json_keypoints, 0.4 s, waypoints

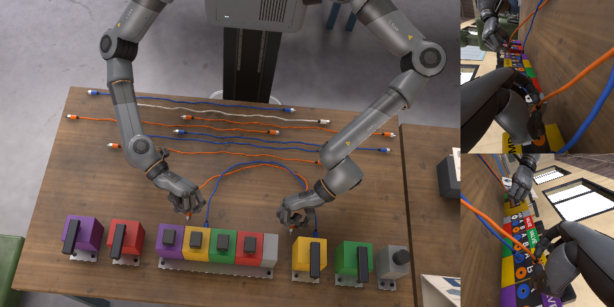R 648 -122 87, 68 27 -68, 15 86 49, 2, tips 16 32 107, 25 56 109, 6 45 63, -14 44 56. L 644 162 46, 67 -6 -74, 4 100 -5, 2, tips 16 -32 107, 25 -56 109, 6 -44 71, -13 -40 63. Base. Camera 992 -3 1234, -43 -2 -90, -10 99 2
{"right": {"points": [566.7, -154.1, 168.9, 646.4, -131.2, 81.5, 649.7, -112.4, 92.2], "thumb": [16.3, 32.1, 107.3], "index": [24.7, 55.8, 109.1], "middle": [5.6, 45.3, 63.3], "ring": [-13.6, 43.5, 56.4]}, "left": {"points": [563.2, 169.8, 134.9, 644.0, 173.2, 45.6, 643.2, 151.6, 46.7], "thumb": [16.4, -31.6, 106.6], "index": [24.7, -55.5, 108.9], "middle": [5.6, -44.0, 70.8], "ring": [-13.2, -40.2, 63.0]}, "base": [0.0, 0.0, 0.000]}

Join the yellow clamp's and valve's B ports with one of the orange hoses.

{"right": {"points": [566.9, -153.4, 169.1, 646.8, -129.9, 82.1, 649.8, -112.4, 92.0], "thumb": [18.6, 39.4, 104.4], "index": [23.7, 46.1, 102.4], "middle": [5.6, 45.2, 63.4], "ring": [-13.6, 43.5, 56.5]}, "left": {"points": [552.1, 152.0, 165.2, 633.1, 182.6, 81.6, 635.6, 162.9, 79.2], "thumb": [18.7, -41.1, 103.2], "index": [23.7, -45.5, 102.4], "middle": [5.6, -44.0, 66.8], "ring": [-13.2, -40.2, 59.0]}}
